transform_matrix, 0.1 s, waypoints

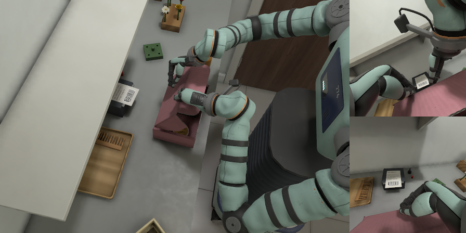R 528 -49 184, 14 57 -81, 75 -59 -29, 0, tips 12 33 105, 17 42 105, 3 42 106. L 482 17 217, 36 -37 -86, -93 -9 -35, 0, tips 11 -40 103, 16 -44 105, 3 -39 104. Base. Camera 443 496 982, 5 -47 -88, -98 -21 5
right matrix: 0.648 0.750 0.136 0.528 0.567 -0.593 0.572 -0.049 0.509 -0.294 -0.809 0.184; gripper: 0.000; thumb: 0.012 0.033 0.105; index: 0.017 0.042 0.105; middle: 0.003 0.042 0.106
left matrix: -0.055 -0.933 0.357 0.482 -0.924 -0.088 -0.371 0.017 0.378 -0.350 -0.857 0.217; gripper: 0.000; thumb: 0.011 -0.040 0.103; index: 0.016 -0.044 0.105; middle: 0.003 -0.039 0.104
base: 0.000 0.000 0.000

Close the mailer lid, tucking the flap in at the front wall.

right matrix: 0.648 0.750 0.137 0.523 0.565 -0.593 0.574 -0.045 0.511 -0.294 -0.808 0.177; thumb: 0.013 0.040 0.103; index: 0.017 0.037 0.104; middle: 0.003 0.040 0.105
left matrix: -0.048 -0.934 0.354 0.474 -0.921 -0.096 -0.378 0.016 0.387 -0.344 -0.856 0.211; gripper: 0.001; thumb: 0.013 -0.046 0.100; index: 0.017 -0.038 0.103
base: 0.000 0.000 0.001
